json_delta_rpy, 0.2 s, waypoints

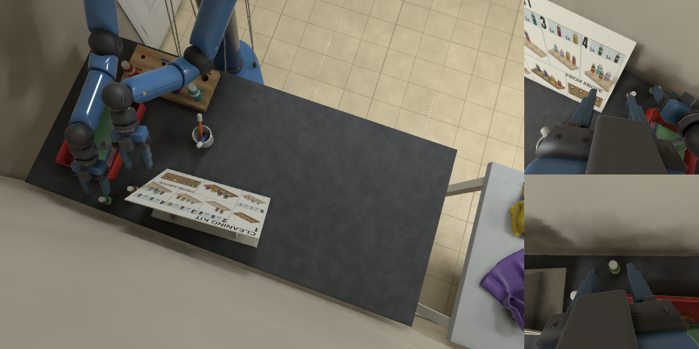R 803 -103 126, 64 9 -77, 14 -99 0, 54. L 685 57 249, 61 19 -77, 29 -96 0, 54. Base. Camera 768 485 1188, -17 -5 -98, -29 96 0

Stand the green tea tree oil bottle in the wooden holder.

{"right": {"position": {"x": 0.3, "y": 0.0, "z": -20.5}}, "left": {"position": {"x": 0.3, "y": 0.0, "z": -20.4}}, "base": {"forward": 0.0, "left": -0.1, "turn_left": 0.0}}
